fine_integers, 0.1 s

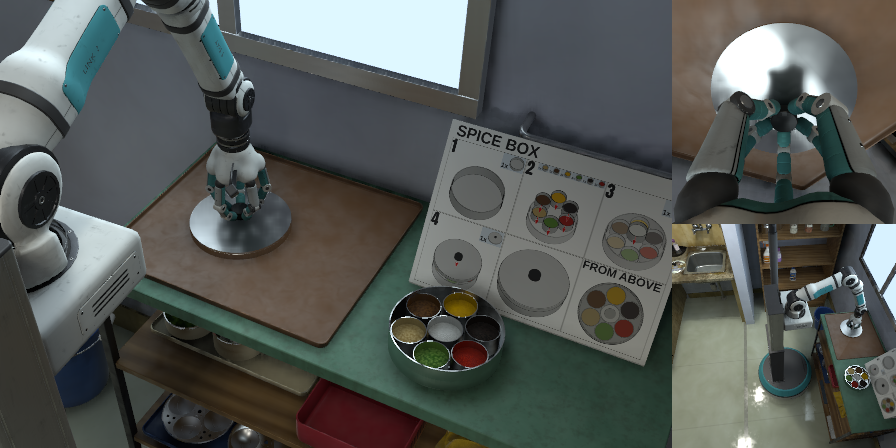R 599 20 48, 0 0 -100, 46 89 0, 28, tips 0 -21 146, 21 -7 146, 13 18 145, -13 18 145, -20 -7 145. Base. Camera -487 -674 1101, 69 31 -65, 41 -91 0
59923,1988,4790,7497,30499,-21,2774,0,-2122,14557,2053,-657,14562,1327,1779,14549,-1310,1791,14530,-2046,-687,14530,0,0,0

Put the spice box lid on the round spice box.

59927,1987,5071,7496,30494,-21,1201,0,-194,13461,-589,208,12854,-309,-391,12853,312,-389,12839,512,159,12840,8,-9,0
